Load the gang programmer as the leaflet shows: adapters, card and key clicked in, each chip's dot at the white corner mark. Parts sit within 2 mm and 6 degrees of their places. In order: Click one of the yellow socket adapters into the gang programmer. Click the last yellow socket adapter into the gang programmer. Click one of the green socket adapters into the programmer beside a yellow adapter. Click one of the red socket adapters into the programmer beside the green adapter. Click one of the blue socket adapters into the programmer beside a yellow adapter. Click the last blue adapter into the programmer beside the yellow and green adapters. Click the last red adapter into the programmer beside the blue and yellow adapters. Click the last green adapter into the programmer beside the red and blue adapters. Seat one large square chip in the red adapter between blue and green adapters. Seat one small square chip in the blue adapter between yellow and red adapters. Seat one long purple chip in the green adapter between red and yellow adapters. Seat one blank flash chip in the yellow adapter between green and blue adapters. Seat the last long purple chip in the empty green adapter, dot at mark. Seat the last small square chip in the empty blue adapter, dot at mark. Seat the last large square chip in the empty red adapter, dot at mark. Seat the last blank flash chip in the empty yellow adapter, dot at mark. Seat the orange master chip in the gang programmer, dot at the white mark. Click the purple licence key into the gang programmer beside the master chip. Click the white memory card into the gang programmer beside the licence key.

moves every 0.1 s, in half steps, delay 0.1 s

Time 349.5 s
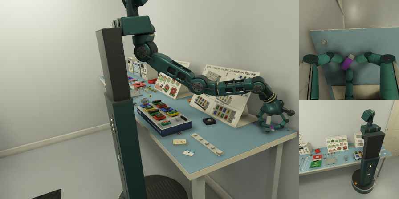C518 R635624466500600500402500518037t500473637i523514636m476514636e558566498

R500500500t500504500i498499500m502499500
Rt500510500i493496500m507496500
Rt500512500i490494500m510494500
Rt500500499i499499499m501500499
Rt500499498i498499498m502499498
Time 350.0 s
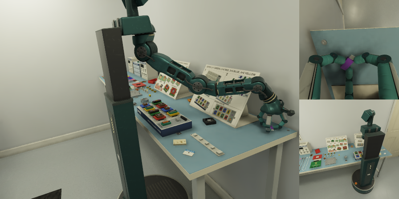C518 R635623466500600500402500518024t500481638i518510637m481511637e558566498

hold
Rt500503499i497498498m503498498
hold
Rt500502500i499499500m501499500
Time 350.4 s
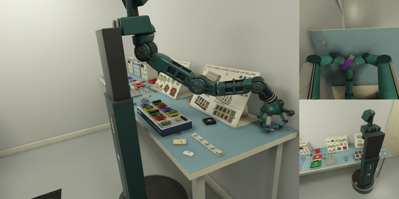C518 R635624466500600500402500518024t500479636i518510635m482510635e558566498

hold
hold
R500492500
R500480500
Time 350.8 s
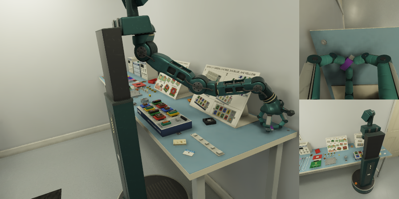C518 R635624466500600500402500518024t500479636i518510636m482510636e558566498

R500462500500502500500
R498446494
R488436472500506500500
R476436443500512500500
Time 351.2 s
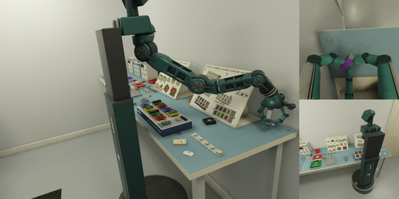C518 R635614465500600500402500519024t500479636i518510636m482510636e558565498

R460450416500516500500
R446470398501520502500
R436486395501524502500
R432494396500524500500
